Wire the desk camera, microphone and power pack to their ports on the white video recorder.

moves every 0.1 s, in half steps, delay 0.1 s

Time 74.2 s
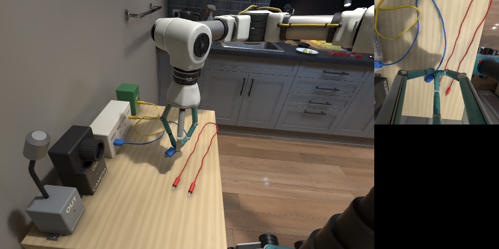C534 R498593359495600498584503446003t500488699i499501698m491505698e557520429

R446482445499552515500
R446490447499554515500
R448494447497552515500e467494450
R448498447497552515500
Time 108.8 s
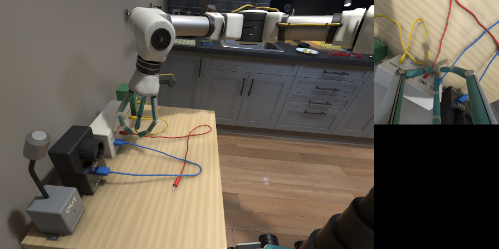C534 R466590371477597502505503400023t500482700i515509699m484509700e553520425

R567496436513432485500
R569498436511430485500
R568498434509430486500e488492484
R568500434509430486500
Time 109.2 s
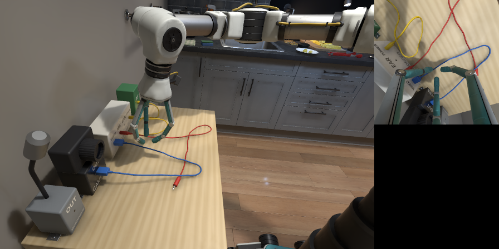C534 R478590361485599502543508410024t500481700i516509699m484509700e552519423

R568502434507430486500
R569510436506430484500
R569518436504432485500
R565530439503434485500
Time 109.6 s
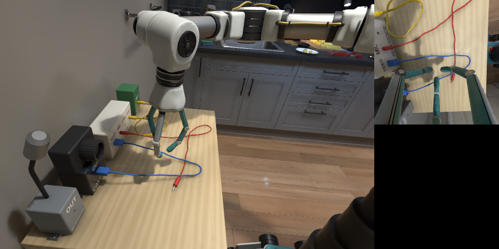C534 R489591350492600501576507435024t500481700i516509699m484509700e550518420

R559540445501442487500
R542540461500458492500
R523534478499476496500
R510522491500490498500
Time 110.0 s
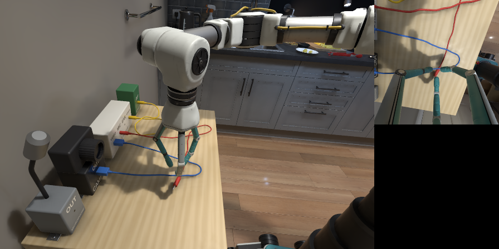C534 R500597341499600501594501465024t500481700i516509699m484509700e548521415

R505512495
hold
hold
hold
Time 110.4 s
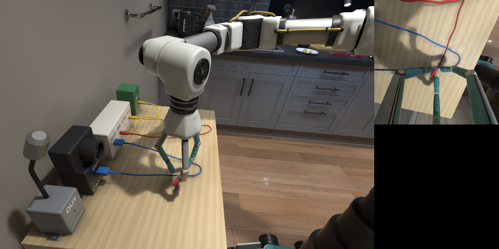C534 R501600340500600501595500469024t500481700i516509699m484509700e548523415

R498504490
R496510483500498500500
R493518479
R493522481
R497524488
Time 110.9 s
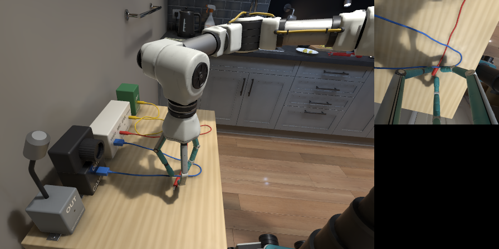C534 R500602338500600501595500470024t500481700i516509699m484509700e547524413

R501522494t500503500i498499500m503498500
R501516498t500505500i496498500m505497500
Rt500505500i496498500m505497500
R501502498t500505500i496497500m505497500
